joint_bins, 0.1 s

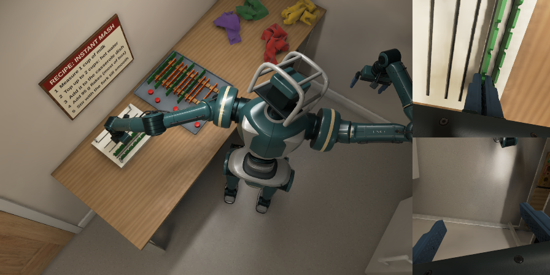R joints 6 115 17 117 124 -98 32, 313 -365 1160, 0 0 -100, 0 100 0, 110. L joints 62 137 -121 75 -49 52 -104, -122 697 884, 1 -1 -100, -38 -93 0, 3. Torso joints 401. Base. Camera -610 72 2379, 38 14 -91, 27 -96 -3

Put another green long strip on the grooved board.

128 128 128 128 128 128 128 255 131 127 125 127 128 127 127 0 128 128 128 128
